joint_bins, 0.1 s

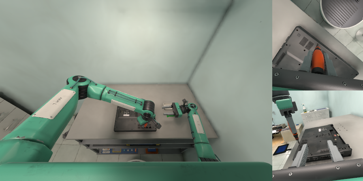R joints 10 18 6 79 -81 99 -90, 526 -229 118, -1 99 -12, 100 1 0, 50. L joints 79 8 -109 105 73 -73 131, 412 -67 121, 0 0 -100, -48 88 0, 26. Torso joints 766. Base. Head 0 46. Camera 136 -2 758, 69 0 -72, 0 -100 0

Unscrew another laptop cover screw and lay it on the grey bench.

128 128 128 128 128 128 128 116 132 127 125 128 131 132 83 0 128 128 128 128 128 128
